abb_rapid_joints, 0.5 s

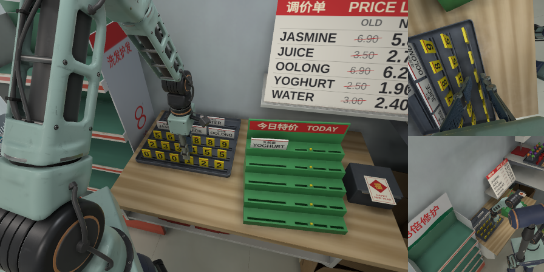R joints -40 34 -1 116 1 30 -96, 366 278 84, 0 1 -100, -71 -70 -1, 26. Torso joints 437. Base. Camera 155 -230 658, 36 64 -68, 85 -53 -5
MoveAbsJ [-39.9,34.2,-0.5,115.9,1.0,29.6,-95.8], vmax, fine, tool0;
g_MoveTo 26.0;
Set_torso [436.5];
Set_base [0.0,0.0,0.0];

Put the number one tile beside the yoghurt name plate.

MoveAbsJ [-39.8,35.5,-0.5,116.1,1.0,28.1,-95.3], vmax, fine, tool0;
